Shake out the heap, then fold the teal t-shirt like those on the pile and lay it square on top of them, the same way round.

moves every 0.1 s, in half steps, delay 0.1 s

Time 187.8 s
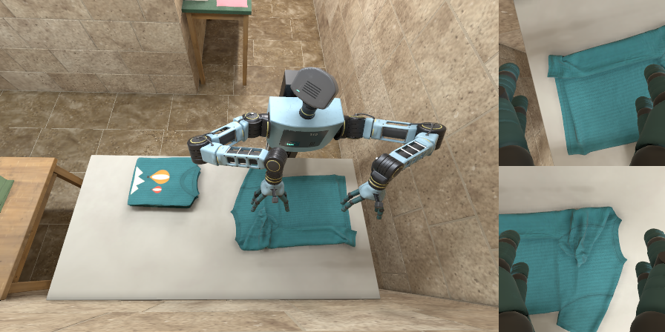C566 R525715303499588452400499500112t519434631i519566631m481566631r481434631e459694354 L613715300494588454402503517112t518566631i519434631m481434631r481566631e678684365

R499444493 L478442505494470505500
R500468497 L488468505
hold
hold
hold
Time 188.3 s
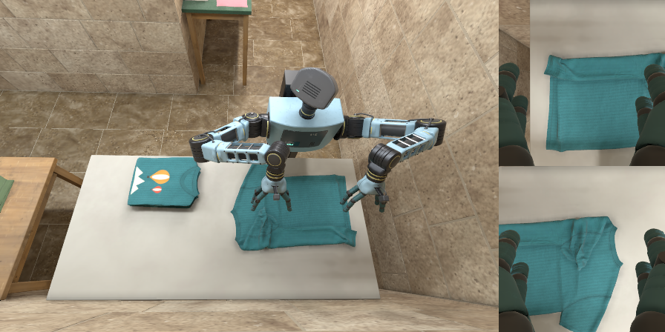C566 R525706301499587450400499501112t519434631i519566631m481566631r481434631e461692353 L609706300500587450400500501112t518566631i519434631m481434631r481566631e673678365

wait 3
L501500502
hold
hold
B496500500
B486500500
B471500500
B456500499
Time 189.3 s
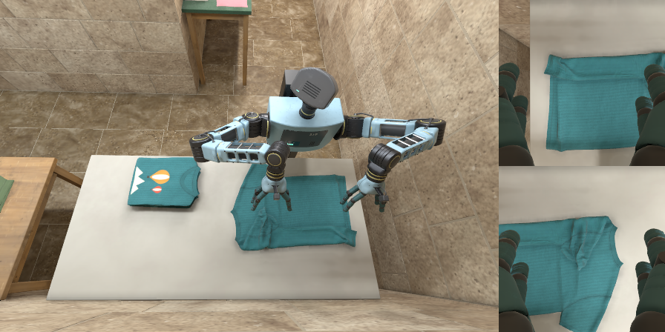C566 R525706304499587450400499501112t519434631i519566631m481566631r481434631e461692359 L610706303500587451400500501112t518566631i519434631m481434631r481566631e674679371

B446500499
B440500499
B440500499
B444500499
B453500499
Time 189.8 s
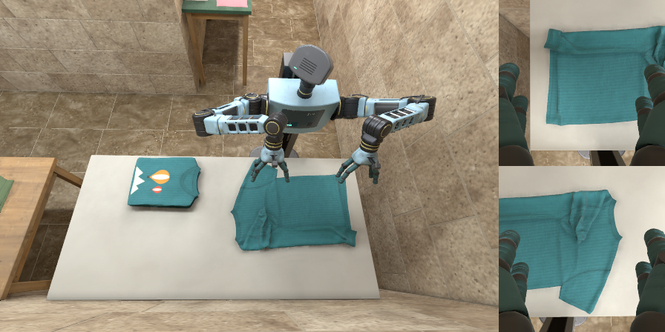C566 R524705335499586449400499501112t519434631i519566631m481566631r481434631e461692389 L609705334499587450400500502112t518566631i519434631m481434631r481566631e674679400

B465500499
B480500499
hold
hold
hold
